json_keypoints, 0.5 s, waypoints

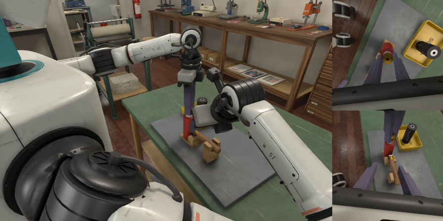R 449 -135 173, 40 52 -75, 79 -61 0, 60. L 532 -27 154, 0 0 -100, 95 31 0, 29. Base. Camera 15 -374 550, 62 56 -54, 65 -76 -4
{"right": {"points": [401.5, -197.7, 263.8, 417.3, -110.8, 173.3, 481.1, -159.6, 173.1]}, "left": {"points": [531.9, -27.3, 274.2, 554.8, -20.0, 154.2, 508.7, -34.9, 154.3]}, "base": [0.0, 0.0, 0.000]}

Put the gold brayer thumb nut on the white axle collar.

{"right": {"points": [401.5, -197.5, 263.9, 417.4, -110.5, 173.4, 481.2, -159.3, 173.3]}, "left": {"points": [532.0, -27.3, 269.9, 541.9, -26.4, 149.9, 521.8, -28.3, 149.9]}, "base": [-0.1, 0.0, 0.000]}
